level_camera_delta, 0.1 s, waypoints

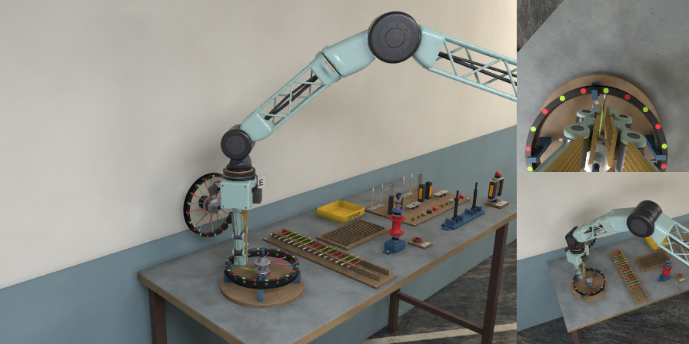R -54 646 1358, 0 100 0, 20 0 98, 8. Base. Camera 733, 0 28 96, 100 0 0

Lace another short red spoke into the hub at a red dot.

R506448507500500500505 B500500500
